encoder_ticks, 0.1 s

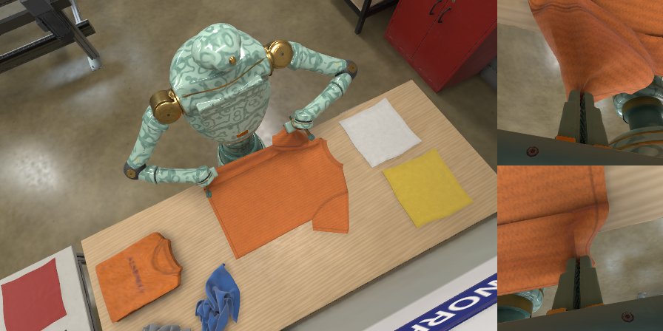R joints 22 55 -58 127 101 -118 103, 201 -241 879, -35 0 -94, -2 -100 0, 3. L joints 49 60 -71 137 123 -121 115, 208 232 977, -37 1 -93, -1 -100 0, 4. Torso joints 418. Base. Camera 751 -148 2189, -36 8 -93, 45 89 -9
2301,2676,1389,3494,3196,707,3219,3,2602,2733,1242,3609,3446,670,3362,4,418,0,0,2048

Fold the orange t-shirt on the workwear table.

2267,2695,1394,3533,3139,735,3220,1,2578,2755,1237,3667,3401,691,3381,0,418,0,0,2048
